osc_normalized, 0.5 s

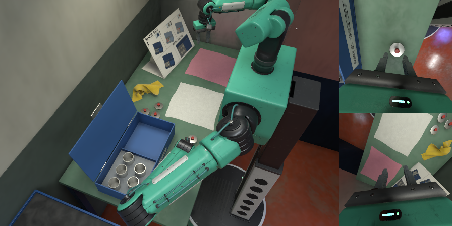R 382 -414 1221, -1 1 -100, 76 64 0, 44. L 252 224 933, 0 0 -100, -100 0 0, 40. Base. Camera 84 794 2135, 24 -57 -78, -93 -37 -1

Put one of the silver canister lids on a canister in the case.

[0.000, 0.000, 0.000, 0.000, 0.000, 0.000, 0.20, -0.033, -0.004, -0.059, 0.000, 0.000, 0.000, 0.26, 0.000, 0.000, 0.000]
